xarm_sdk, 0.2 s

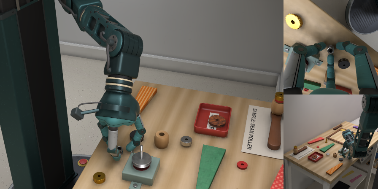R 407 -249 17, 0 0 -100, -31 95 0, 31, tips 0 -23 153, 20 12 152, -21 12 152. Base. Camera 853 -910 707, -42 72 -56, 86 51 0
arm.set_servo_cartesian([407.1, -248.7, 16.6, -179.9, 0.2, -162.2])
arm.set_gripper_position(176)
arm.move_thumb(0.0, -23.1, 152.6)
arm.move_index(20.4, 11.8, 152.3)
arm.move_middle(-20.8, 12.0, 152.4)
base.move(0.0, 0.0, 0.0)

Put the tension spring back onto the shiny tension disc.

arm.set_servo_cartesian([407.0, -248.5, 16.7, -179.9, 0.2, -162.2])
arm.set_gripper_position(142)
arm.move_thumb(0.0, -19.5, 152.5)
arm.move_index(18.1, 10.4, 151.4)
arm.move_middle(-17.8, 10.5, 152.3)
